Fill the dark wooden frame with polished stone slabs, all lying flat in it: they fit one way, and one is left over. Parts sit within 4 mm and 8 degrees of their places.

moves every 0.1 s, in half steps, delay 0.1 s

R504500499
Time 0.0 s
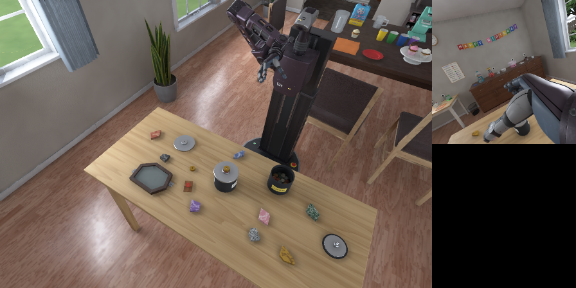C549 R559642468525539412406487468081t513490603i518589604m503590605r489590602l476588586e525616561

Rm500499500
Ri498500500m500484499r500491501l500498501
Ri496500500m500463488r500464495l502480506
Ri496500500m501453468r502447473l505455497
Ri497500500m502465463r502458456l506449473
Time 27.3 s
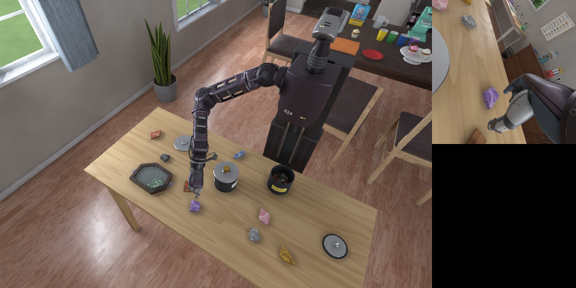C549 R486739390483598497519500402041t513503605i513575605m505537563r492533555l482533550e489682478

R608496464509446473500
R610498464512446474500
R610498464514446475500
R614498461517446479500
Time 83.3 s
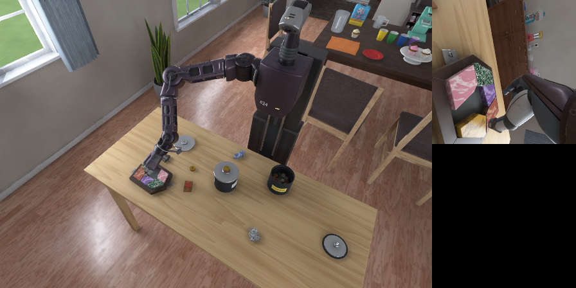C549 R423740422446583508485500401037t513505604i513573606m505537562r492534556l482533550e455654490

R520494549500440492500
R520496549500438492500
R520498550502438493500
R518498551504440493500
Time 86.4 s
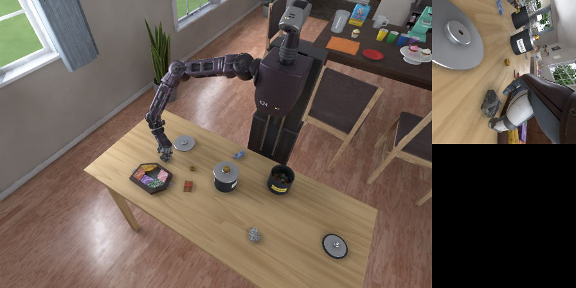C549 R435752450477591464584500446033t513508604i513570606m505537562r492534555l482533550e459664504

R502512499t500499500i500501500
hold
hold
hold
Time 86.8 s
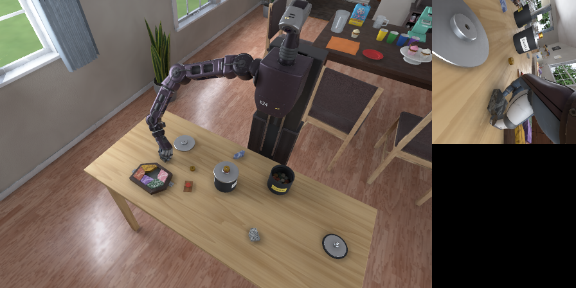C549 R435754450477590464584500446031t513509604i513569606m505537562r492534555l482533550e459665503

Rt500512500i500489500
hold
Rt500511500i500489500
Rt500504499i501495499
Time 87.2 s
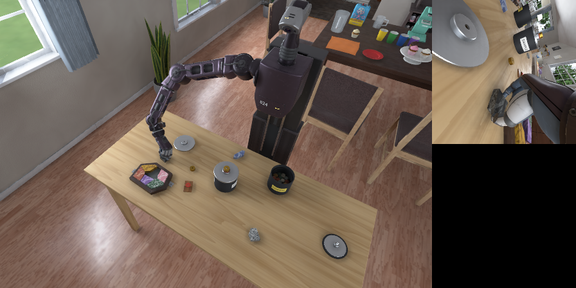C549 R435754450477590464584500446023t513515605i512564606m505537562r492534555l482533550e459665503

Rt500511498i501488497m500500498r500500498l500500498
Rt501518495i502481494m500500497
Rt501519495i502482495r500500498
Rt502521495i503480495m500500497r500500498l501500498
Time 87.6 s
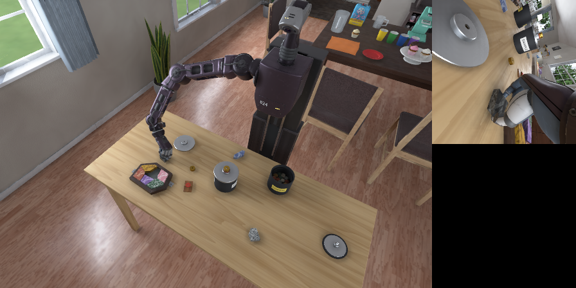C549 R435754450477590464584500446022t513515604i512562605m505537560r492534553l482533548e459665503

Rt501521495i503481495r500500498
Rm500500497r500500498l501501498
hold
Rm500500498r500500498l500500498
R502492499t502521495m500500498r500500498l500500498
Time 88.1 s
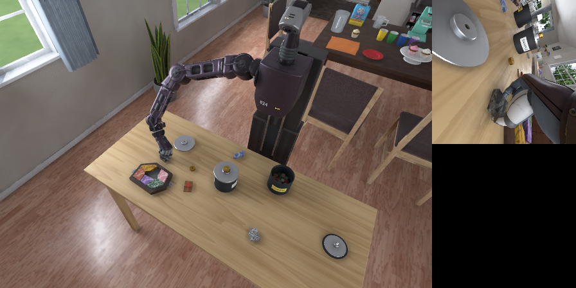C549 R435754450477590464584500446021t513516604i513562605m505537556r492534551l483534546e459665503

R502482499
R502470499500502500500m500500498r500501498
R501464498500504500500
R500464494500516500500
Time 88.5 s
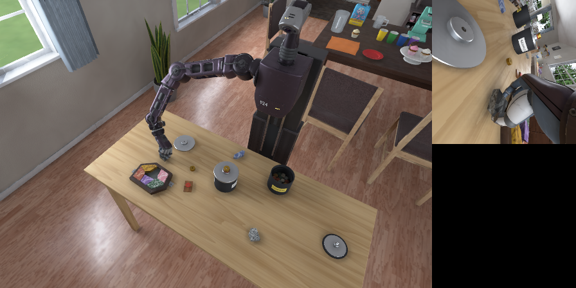C549 R435751450476590465584500445021t513516604i513562605m505537554r492534548l482534544e459661506

R501468487500528500500
R500472479500540500500
R498476471500548500500
R495482468500554500500
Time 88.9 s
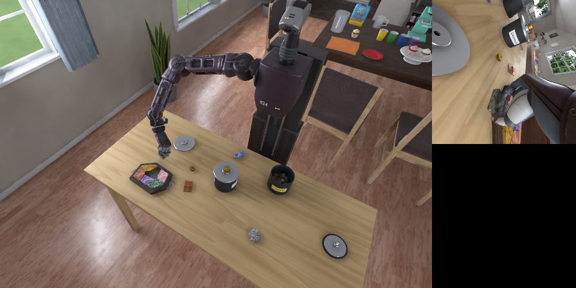C549 R434745447469591471570501429021t513516604i513562605m505537553r492535548l482534544e459656510

R495486466498558501500
R497490466500558500500
R496490464500560500500
R494488462498560501500e482474455
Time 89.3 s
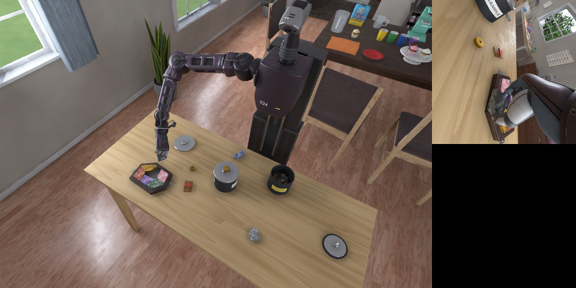C549 R433743442461591483541501409021t513516604i513562605m505537553r492535548l482534544e459654510

R492490465498560501500e486484458
R493496469502558499500m500501500r499501499l500501499e492504465
R493496469502558499500e494516464
R493498467502560499500e494518456
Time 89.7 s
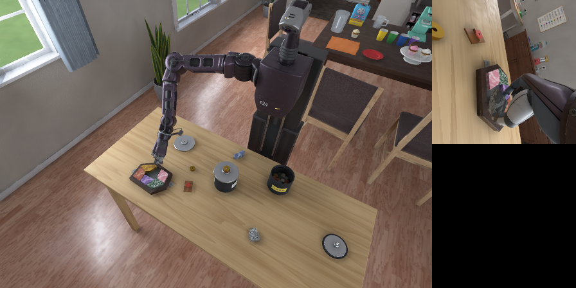C549 R431741435458591500500500400021t513516604i513562605m505537553r492535548l482534543e456651502

R494500462501558502500
R494502462501554502500
R493506469501546502500
R494512477500536500500
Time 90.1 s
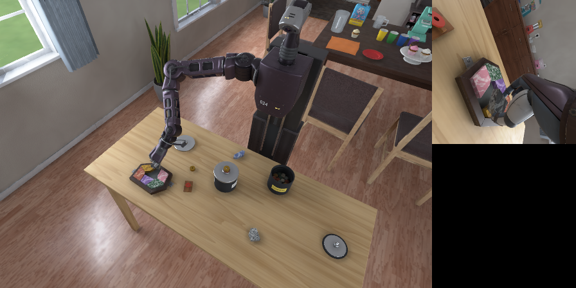C549 R430742428462591517461501408022t513516604i513562605m505538553r491536547l482535543e455655492

R496518485500526500500
R500516492500514500500
R501510496
R502504499t503521495l500501500
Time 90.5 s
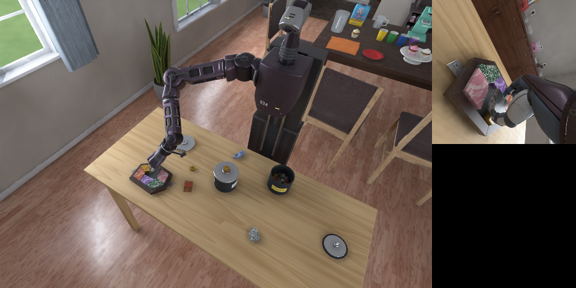C549 R428745425466591524443501418022t513516604i513562605m505538553r491536547l482535543e456659483

hold
hold
hold
hold
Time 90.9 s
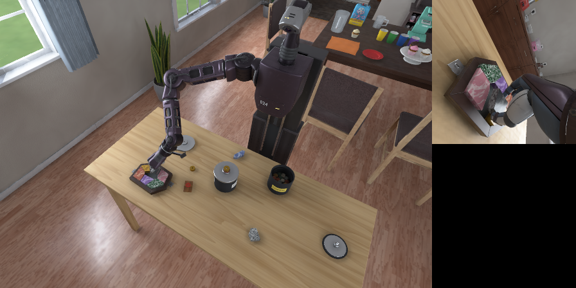C549 R428746425466591524443501418022t514516604i513562605m505538553r491536547l482535543e456659483

R502500501501500502500
R502502501501502502500
R502504501501502502500
R502506499
R502508499
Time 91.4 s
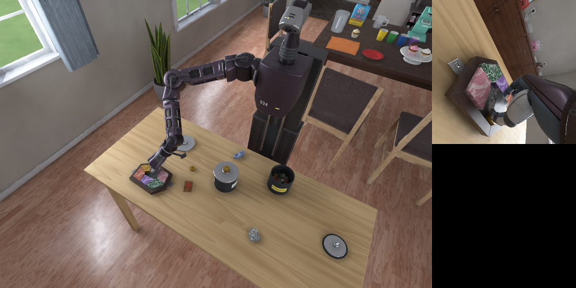C549 R428746425465590525442501418022t514516604i513562605m505538553r491536547l482536543e456660483

R502510499
R502510501
R504510501
R502508499
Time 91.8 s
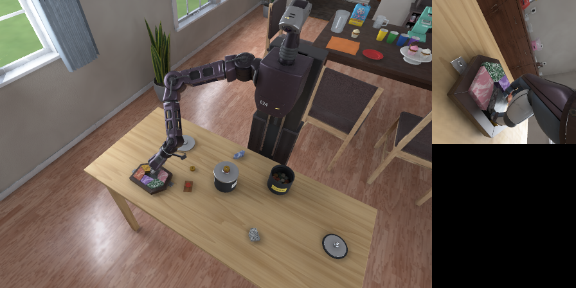C549 R428749425465590525443501418022t514516604i513562605m505538553r491536547l482536543e456662482

R502508499
R502508501
R505504505
R505500505
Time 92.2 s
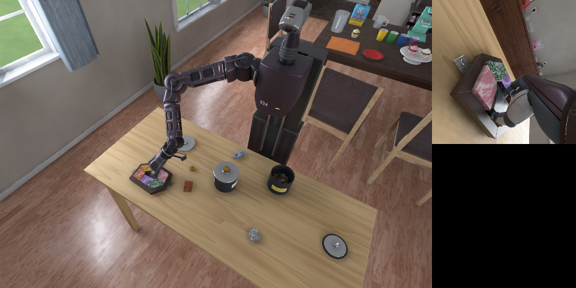C549 R428751425465590525442501418022t514516604i513562605m505538553r491536547l482536543e457662481

R504498505
R503500503e498498494
hold
hold
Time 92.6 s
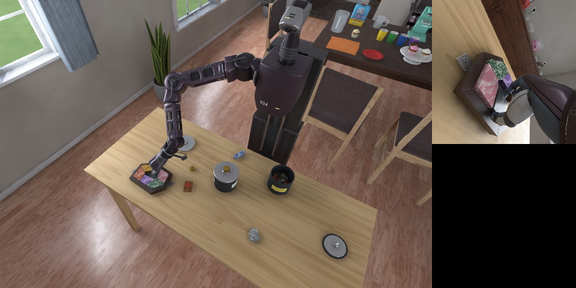C549 R429751426465590525442500418022t514516604i513562605m505538553r491536547l482536543e456662482

R502498501
hold
hold
hold
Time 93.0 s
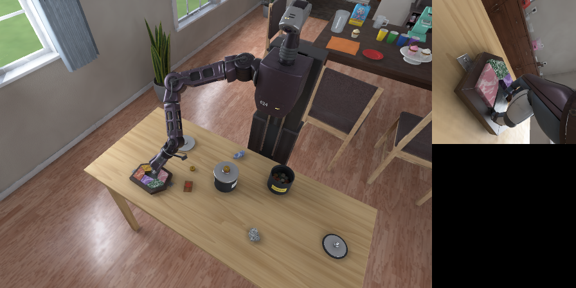C549 R429751426465590525443500418022t514516604i513562605m505538553r491536547l482536543e456662481

Rt500511498i501490498
Rt499500500i500499500
Rt500498500i500502500
Rt500496500i500504500
Rt500494500i500506500m500499502r500500501l500500501
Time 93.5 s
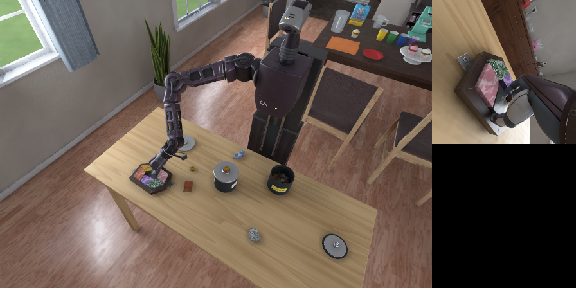C549 R429751426465590525443500418026t514513605i513565605m505538553r491536547l482536543e456662481

Rm500499505r500499504l501498504
Rt499498500i500502500m500498506r500499503l500499503
Rm500499506r500499505l501498504
R502496499m500500504r500499504l500499503
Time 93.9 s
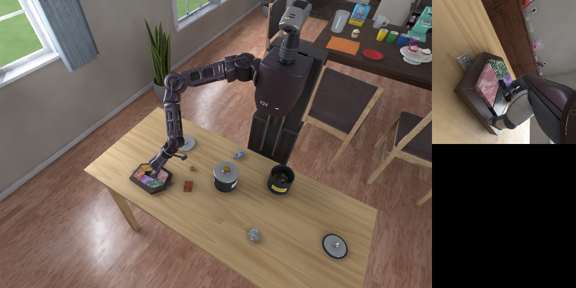C549 R429751426465590525443500418031t513509605i513569605m505536559r491535551l482534546e456662481

R502488499m500501503r500499504l500499503
R502474499t500504500i500497500l500500502
R502462501t500510499i500490499m500500499r501500500l501500500
R502458501t500504500i500496500m499500500r500500501l501500501
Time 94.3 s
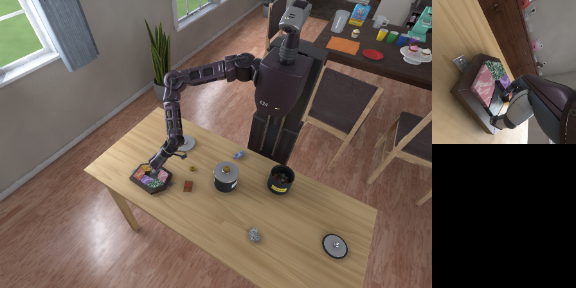C549 R429747426465590525442500418025t513513604i513565605m505537562r492534555l482533549e456660483

R504462499t500499500i500502500m500500501
R502474499m500500501l500500501
hold
hold
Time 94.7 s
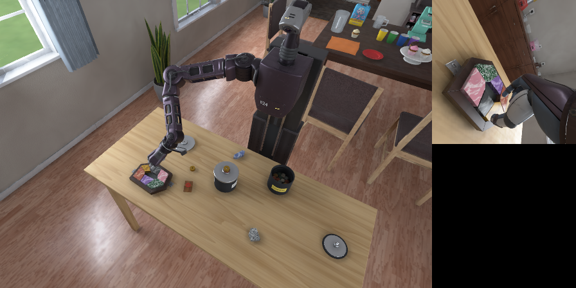C549 R429741426465590525443500418026t513513604i513567605m505537562r491534556l482533550e455657486

Rt500499500
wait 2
B498503499
B494509496
B488517492
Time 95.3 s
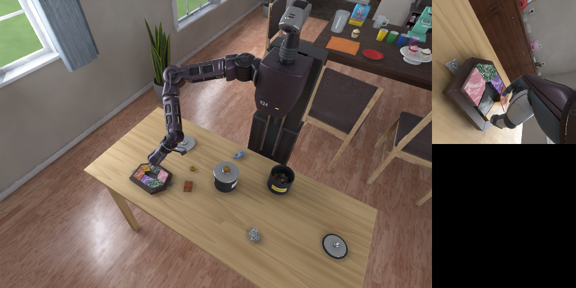C549 R429742426465590525442501418028t513512604i513567605m505537562r491534556l482533550e455657486

B484524489
B479531486
B476536484
B471542481
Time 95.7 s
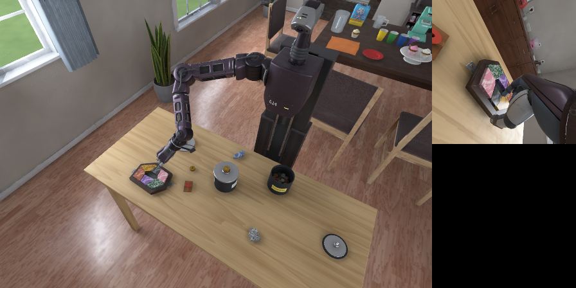C549 R443741433466590526439500421028t513512604i513567605m505537562r491534556l482533550e471657491

B468547479
B465553477
B464556475
B462558474
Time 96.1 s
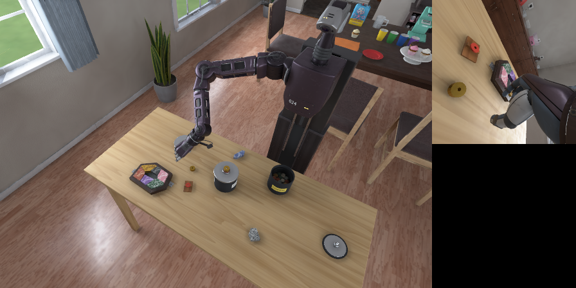C549 R465741442468590529434500425028t513512604i513567605m505537562r491534556l482533550e498657498

R502498499 B461560473
B460562473
B459563472
B459563472
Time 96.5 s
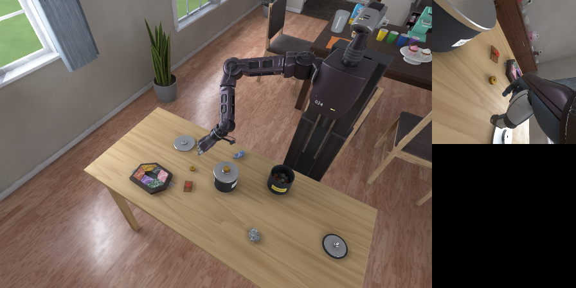C549 R489741450470590531429500429028t513512604i513567605m505537562r491534556l482533550e521657504

B459562472
B461559474
B462557474
B465554476
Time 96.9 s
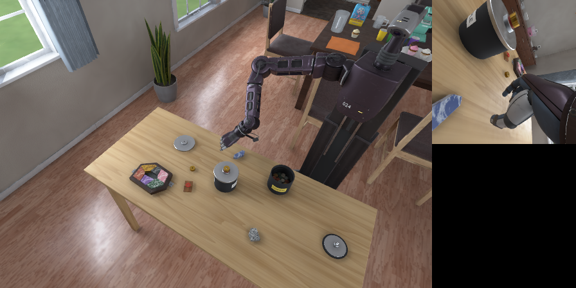C549 R521741458473590533423500436028t513512604i513567605m505537562r491534556l482533550e562657509

B468548478
B471543481
B475538483
B479532486
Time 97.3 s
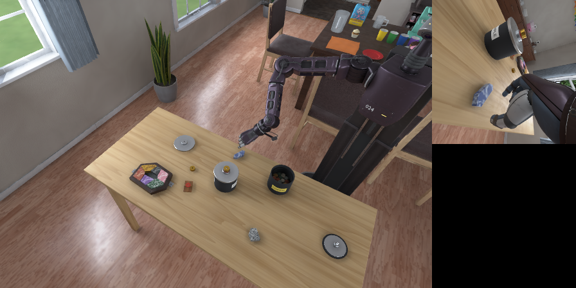C549 R540741462474590535420500440028t513512604i513567605m505537562r491534556l482533550e581657510

B483526488
B487519491
B492512494
hold
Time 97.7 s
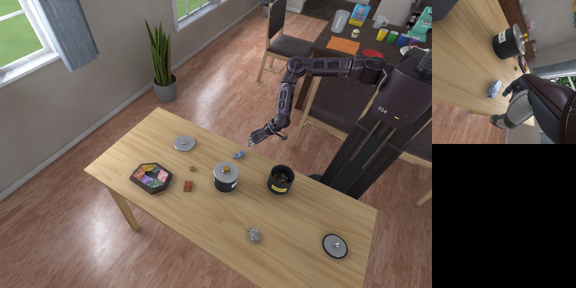C549 R552741463476590535418500443028t513512604i513567605m505537562r491534556l482533550e597657511

hold
hold
R497498497498504499500 B500500500
R498496494495510497500
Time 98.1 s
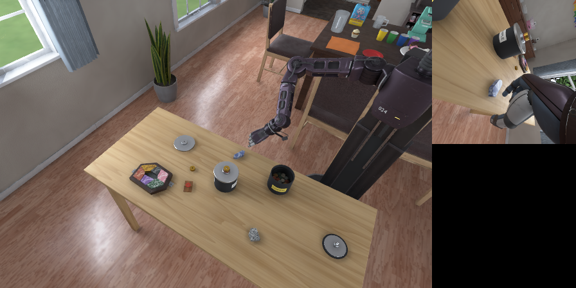C549 R551741464476590535418501443028t513512604i513567605m505537562r491534556l482533550e597657511

R495494495490518494500
R488496495488526493500
R480496495481536491500
R479496493475544490500
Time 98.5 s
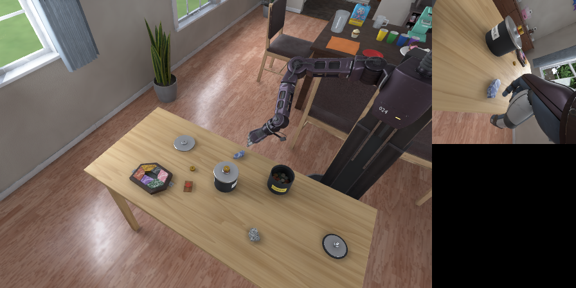C549 R550741462485594531410500456028t513512604i513567605m505537562r491534556l482533550e597657509

R479494493471548491500
R482494495471550493500
R481494497470552496500
R483496498468552498500e498504494
